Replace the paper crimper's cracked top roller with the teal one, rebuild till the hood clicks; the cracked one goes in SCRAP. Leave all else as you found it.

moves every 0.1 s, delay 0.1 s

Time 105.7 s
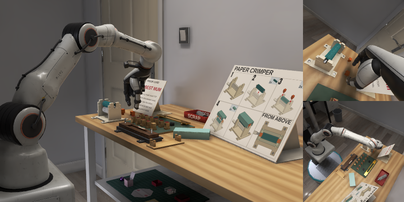C510 R476570661499600503449497586032t522530677i522604678m509562605r486557594l470555585e439491550

hold
R499503498500501500500t500502500
R499507498500502500500t500508500i500494500
R499510498500502500500t500512500i500489500
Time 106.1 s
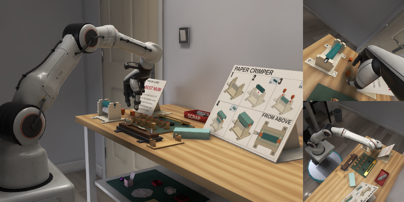C510 R476571661498600503449496586031t522531677i522604678m509562605r486557594l470555585e439492550

R499511498t499512500i499489500
R498511498500501500500t500511500i500489500
R499508499t500510500i501489500
R500504499t500502500i500495500
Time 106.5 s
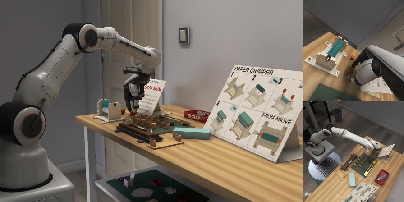C510 R476576661498600503451497587010t521545677i522590678m509562605r486557594l470555585e439492550

R500502499t500503499i500496499m500500499r500500498l500500499
Rt501508498i501493498m500500496r500500496l501501496
Rt501512497i502489497m500499495r500500496
Rm500500495r500500496l501501496
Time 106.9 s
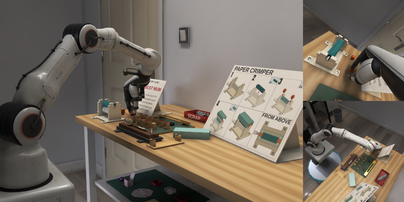C510 R476577661498600503451497587003t522549676i522585677m509562603r486557591l470556582e439492551

Rm500500495r500500496l501501496
Rm500500496r500500496
Rm500500496r500501496l500501497
Rm500500496r499501496l500500497
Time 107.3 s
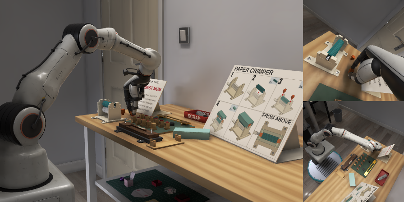C510 R476577661498600503451497587002t522550676i523584677m509562597r486557587l470557578e439492551

hold
Rm500500496r499501496l500501497
hold
Rm500501497l500501498
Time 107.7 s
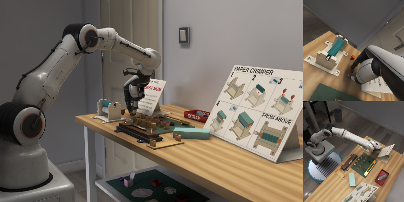C510 R476577661498600503451497587002t522550676i523584677m510562592r486558582l469558574e439492551

Rm500501497r500502498l500501498
R500498498
R499491497
R497483496m500501500r500502499
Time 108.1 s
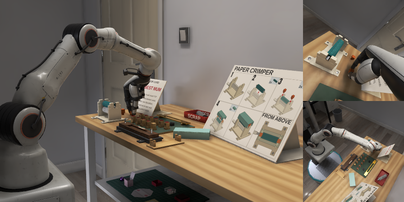C510 R476577661498600503451497587003t522550676i523584677m510563589r486560580l469559572e439492550

R492474491
R487468486500499500500
R484463481
R481461478
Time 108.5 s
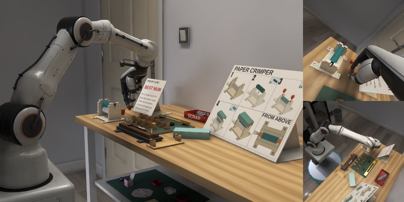C510 R472565657498600503451496587003t522550676i523584678m510564589r486561579l469559572e436487546

R479462475499499500500
R478465474
R479473475499499501500
R480483478
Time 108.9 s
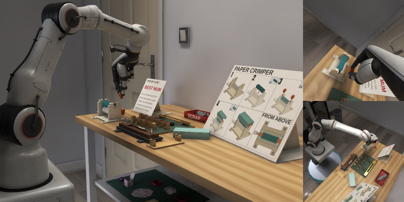C510 R462550647499600504450496586003t522550676i523584678m510564589r486561579l469559572e427477535

R486499484
R491511489
R495516493499499501500
R498513496
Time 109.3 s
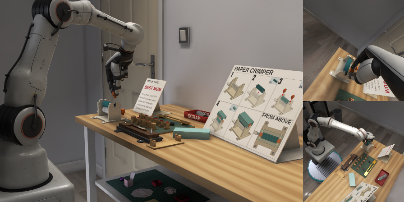C510 R457551641498600503449496586003t522550676i523584678m510564589r486561579l469559572e422472528

R500506498
R500501499
hold
hold
R500500497
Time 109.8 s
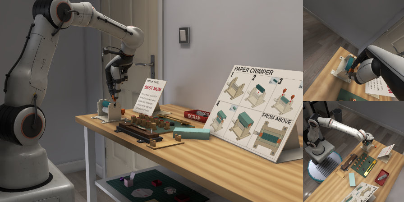C510 R457554641498600503449497586003t522550676i523584678m510564589r486561579l469559572e423473529

R500502497500501499500
R500506497
R499509498
R500508498
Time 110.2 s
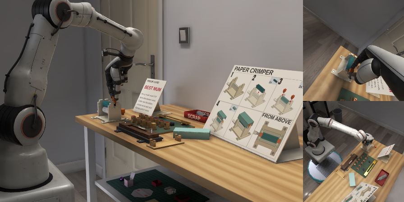C510 R457556640499600503450497586003t522550676i523584678m510564589r486561579l469559572e422472528

R500506499
hold
R498501500
R498501502
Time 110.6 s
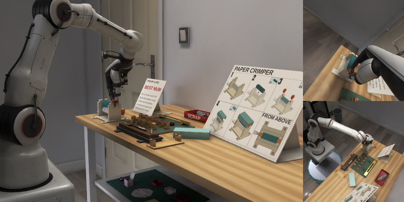C510 R457558640499600503450497586003t522550676i523584677m510564589r486561579l469559572e423472529

R498502502
R499503500
R500503497
R501500497501500500500
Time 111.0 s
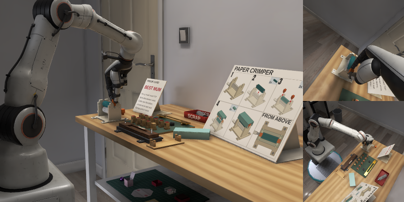C510 R456559641499600502450497586003t522550676i523584677m510564589r486561579l469559572e423473529

hold
R500501498
hold
R500500498t501507498i500493498
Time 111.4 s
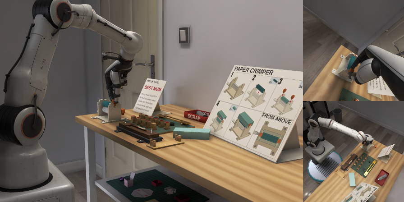C510 R456559640499600503450496586003t522550676i523584677m510564589r486561579l469559572e423473529

Rt500502499i500498499
R500499498t500499500i500501500
Rt500499500
Rt500498500i500501500
Rt500497500i500502500
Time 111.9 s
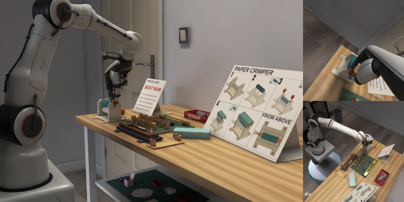C510 R456559640499600503450497586005t522549676i523586678m510564589r486561579l469559572e423472529

Rt500493500i499506500m500499502r500499502l500499502
Rt500488500i499513500m499501505
R500497499t500484500i499516500m499500507r500497509l500499506
R500489499i500510500m500496508r500498506l502496506
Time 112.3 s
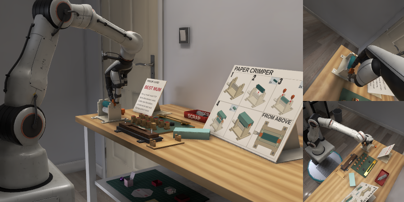C510 R456559640499600503450497586019t521539676i522596678m509564593r486560581l468558574e423472529

R499480500m500498509r500496506l501498508
R500475502m500499508r500498505
R501477507l500501504
R503487518m500500503r500500503l501500503
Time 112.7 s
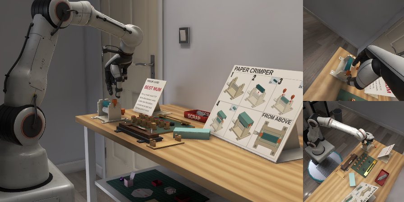C510 R457551641499600503450496586031t521530676i522603678m509562603r486556590l469556582e422472528

R504499528r500501502
R505512536r500501502
R506519541
R506524541501499500500
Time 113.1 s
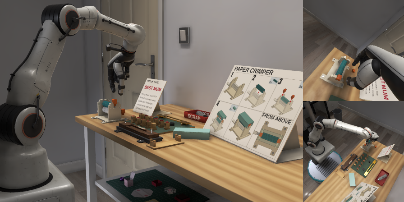C510 R459552655499600502450497586031t521529676i522603678m509561605r486557593l470556585e427478538

R506525539
R506526535
R504525529502500500500
R503522520
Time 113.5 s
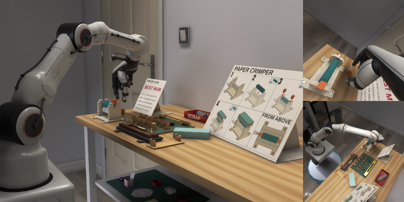C510 R461563671498600501449498586031t521529676i522603678m509561605r486557593l470556585e433491553

R503516512
R502508505
hold
hold
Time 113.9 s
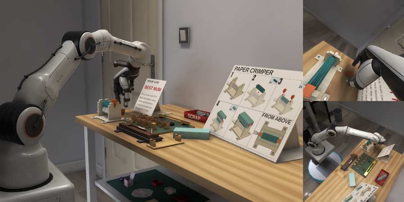C510 R462570676498600502448497586031t521529676i522603678m509561605r486557593l470556585e436498559

hold
R500503499500501500500t500502500i499499500
R500507499t500508500i499493500
R500511498500501500500t500511500i500489500
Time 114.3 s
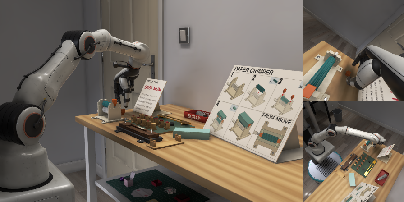C510 R462571676498600503449497586030t521531676i521603678m509561605r486557593l470556585e435498559

R500512498t500511500i500489500
R500510499t500510500i501489500
R499508499500501500500t500509500i501489500
R499505498t500506500i500496500
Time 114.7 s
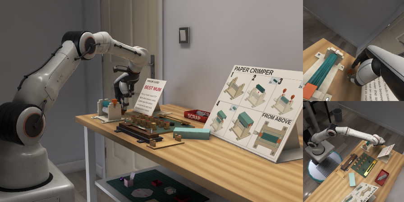C510 R463576676498600503450497587010t522544676i522589678m509561605r486557593l470556585e436498559

R500502498t500502499i500497499m500500499l500500499
Rt500506498i501493498m500500496r500501497l500500497
R500499499t501509497i502489497m500499495r500500496l501500496
Rm500500495r500500496l501501496
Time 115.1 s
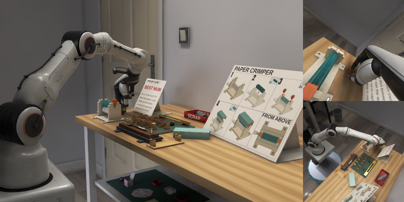C510 R463577676498600502451497587003t522548676i523583677m509562603r486557592l470556583e435498559

Rt501509498m500500495r500500496l501501496
Rm500500495r499500496l501501497
Rt501510498m500500496r499501496l500501497
Rm500500496r500501496l500501497
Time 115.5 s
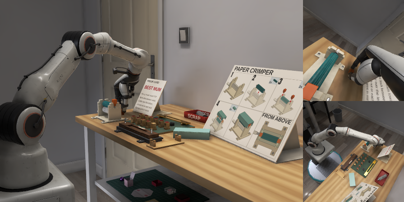C510 R463577676498600502451497587003t522548676i523583677m509562597r486557586l470557578e435498559

Rm500500496r500501496l500501497
hold
Rt501509497m500501496r499501497l500501497
hold
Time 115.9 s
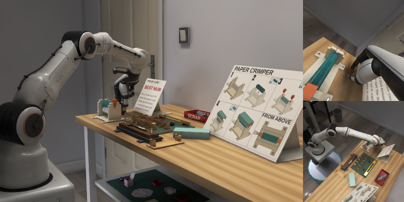C510 R463577676498600502451497587002t522549676i523583678m509562592r486558582l469558575e435498559

hold
R499488499m500501499r500502499
R498476498
R494464495
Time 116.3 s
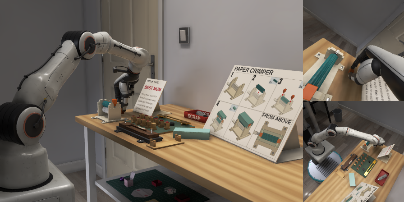C510 R462574676498600503451497587003t522549676i523583678m510563590r486559580l469559573e435498559

R488459492500499500500
R481457488
R474459484500499500500
R468466481
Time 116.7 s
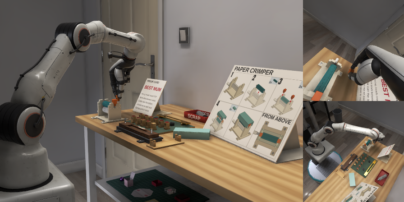C510 R456557673498600503450496586003t522549676i523583678m510564589r486560580l469559573e432491554

R466475480
R470490482499499500500
R478503486
R488511492
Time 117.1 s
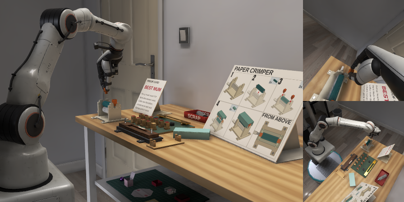C510 R443549665499600503449497586003t522549676i523583678m510564589r486560580l469559573e423480544

R495512497
R499507498
R500502498
hold
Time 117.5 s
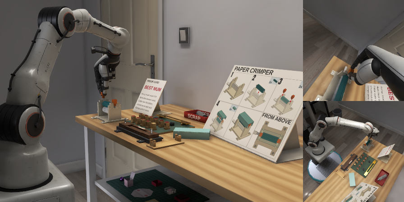C510 R441554664498600503449497586003t522549676i523583678m510564589r486560580l469559573e422479543

hold
R500500500
R500502501500501500500
R500506501
R500510499
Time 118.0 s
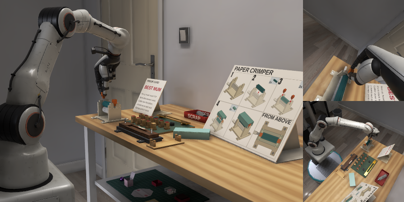C510 R441555665498600502449497586003t522549676i523583678m510564589r486560580l469559573e422479543

R499510499
R499506499501500499500
R500502498
R501501497
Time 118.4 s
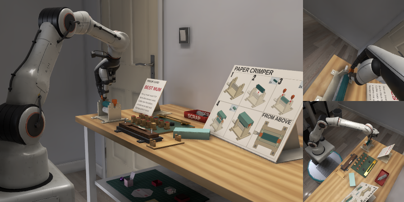C510 R441558665499600503450497586003t522549676i523583678m510564589r486560580l469559573e422480543

R502501496
R502502495t502508498r500501499
R501503497
R499501500
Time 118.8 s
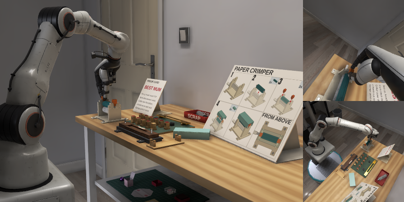C510 R441559664499600503449497586003t522549676i523584678m510564589r486561580l469559573e422479543

hold
hold
R500500499
hold
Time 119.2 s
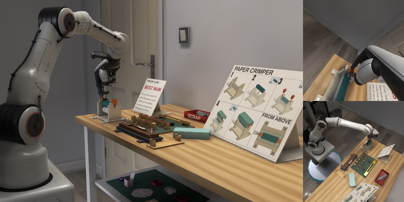C510 R441559664499600503450497586003t523549676i523583678m510564589r486561580l469559572e422479543

Rt501506498i501493498
Rt500502499i500498499
Rt500499500i500501500
R500499499t500499500i500502500
Rt500498500i500502500
Rt500498500i499502500
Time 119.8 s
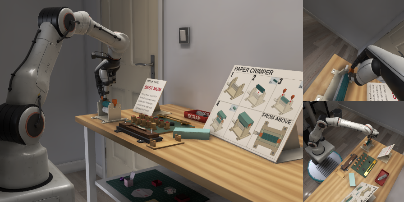C510 R441559664499600503449497586006t523547676i523585678m510564589r486561580l469559572e422479543

Rt500494500i499506500m500499502r500499502l500499502
Rt500488500i499512500m500501505r500496505l501497504
R499497498t499483501i499517501m500499506r500497509l501497508
R499487498t499481501i499518501m499499511r500499506l500499505
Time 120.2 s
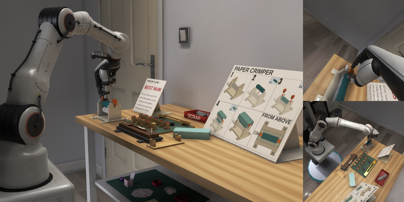C510 R441559664499600503450497586015t522541676i522591678m510563591r486559582l469558574e422479543

R500477498t499481500i499518500r500500504l500500503
R503473496500501500500t500482500i500517500m499500508r500500503l501500502
R507478492499503500500t500488500m500500504l501500502
R516486484499505500500r500500503l501500502
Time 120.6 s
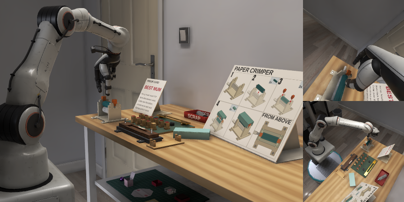C510 R441552664499600503450497587049t521518676i521615678m509562603r486557589l469556580e421478542

R526493474500508500500r500500503l500500503
R534498466500511500500m500500501
R538500463499514500500r500500502
R540503461499515500500l501500501
